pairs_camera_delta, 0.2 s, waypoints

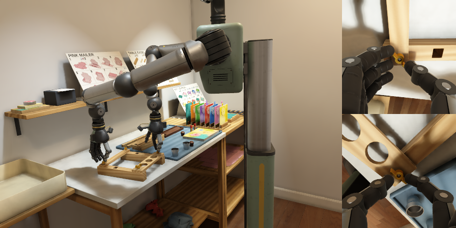R -72 175 1432, 5 97 22, -43 -18 88, 15, tips 0 -17 145, 23 103 129, 0 16 147, -23 101 131. L -334 213 1336, 6 97 22, 86 6 -50, 15, tips 0 17 145, 23 -16 146, 0 -16 147, -23 -15 147. Base. Camera 560, -6 -98 -21

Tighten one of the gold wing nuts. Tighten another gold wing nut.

R: position x=+2 y=+6 z=+2 rotation rx=+0.5 ry=+8.8 rz=+1.9 grip=+1 thumb thumb_x=+0 thumb_y=+0 thumb_z=+0 index index_x=+0 index_y=+0 index_z=+0 middle middle_x=+0 middle_y=+0 middle_z=+0 ring ring_x=+0 ring_y=+2 ring_z=-2 | L: position x=+1 y=+7 z=+3 rotation rx=+0.5 ry=+9.3 rz=+2.0 grip=-1 thumb thumb_x=+0 thumb_y=+0 thumb_z=+0 index index_x=+0 index_y=+0 index_z=+0 middle middle_x=+0 middle_y=+0 middle_z=+0 ring ring_x=+0 ring_y=+0 ring_z=+0 | base forward=+0 left=+0 turn_left=+0.0
